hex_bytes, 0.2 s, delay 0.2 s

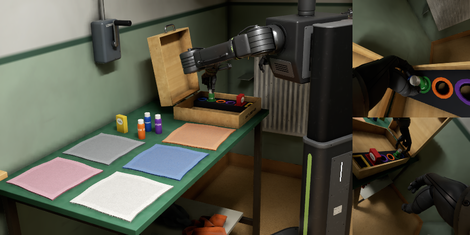R 448 550 2232, 0 100 0, -97 0 25, 37, tips 13 14 105, 20 64 106, 5 65 106, -9 34 55, -18 33 50. L 152 619 2160, 0 100 0, 18 0 -98, 35, tips 13 -15 105, 20 -63 106, 5 -63 105, -9 -34 55, -18 -33 50. Base. Camera 1532, -1 33 94, 100 4 0

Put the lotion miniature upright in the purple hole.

80080080080080080087880080080080080080080080080080080080080080080074390E6EC7FE7FF7C68A9800800800800800800800800800800800800800800800800800800
